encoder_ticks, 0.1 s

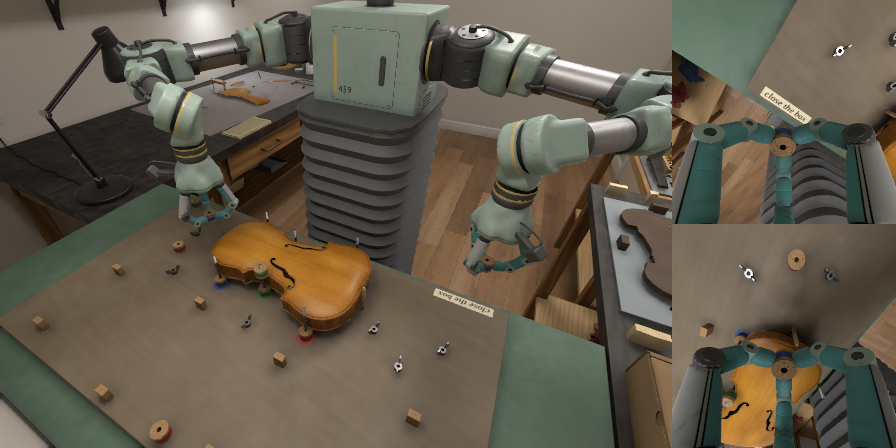R joints 84 39 -91 107 -129 105 38, 474 -177 950, 0 0 -100, -100 5 0, 20, tips 0 -18 131, 16 9 131, -15 9 131. L joints 71 79 -79 130 -131 104 -6, 337 375 952, 0 0 -100, 91 -40 0, 20, tips 0 18 131, 16 -10 131, -15 -9 132. Torso joints 413. Base. Camera 845 346 1392, -68 -38 -62, -49 87 0
3008,2495,1011,3269,583,3243,2480,20,0,-18,131,16,9,131,-15,9,131,2854,2949,1153,3528,563,3233,1982,20,0,18,131,16,-10,131,-15,-9,132,413,0,0,2048

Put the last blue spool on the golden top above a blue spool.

3018,2384,1009,3121,597,3240,2435,6,0,-13,129,9,6,127,-9,5,127,2854,2950,1153,3529,564,3233,1982,6,0,13,129,8,-6,127,-7,-6,127,413,0,0,2048
